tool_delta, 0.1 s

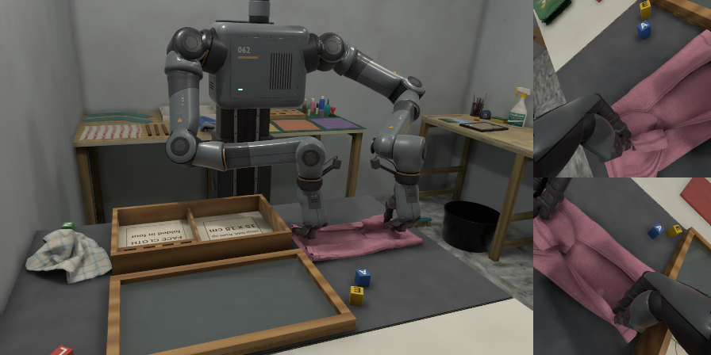R 133 513 966, -18 84 51, 28 54 -79, 0, tips 15 39 124, 24 50 125, 6 52 125, -13 48 121. L 359 502 987, -17 85 49, -27 -52 81, 0, tips 16 -35 123, 24 -48 124, 6 -48 124, -13 -47 121. Base. Camera 541, 1 36 93, 100 -4 0

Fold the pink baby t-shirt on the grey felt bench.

R500502499501500500501t506531485i498483492m500491496r500501500 L500498499499500500500t504474489i499516492m500508496r500500500 B500500500
